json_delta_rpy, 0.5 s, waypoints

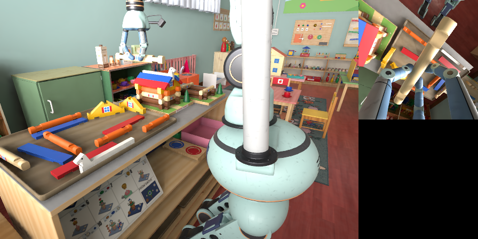R 365 3 1114, 0 1 -100, 0 100 1, 25, tips 0 -20 149, 18 11 146, -17 12 145. Base. Camera -121 631 1197, 41 -82 -40, -89 -45 1

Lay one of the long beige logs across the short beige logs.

{"arm": {"position": {"x": 0.2, "y": 0.4, "z": 0.1}, "grip": 0.07, "thumb": {"thumb_x": 0.0, "thumb_y": 27.6, "thumb_z": -15.0}, "index": {"index_x": -6.6, "index_y": -17.9, "index_z": -6.8}, "middle": {"middle_x": 6.0, "middle_y": -17.8, "middle_z": -6.6}}, "base": {"forward": 5.9, "left": 0.0, "turn_left": -1.9}}
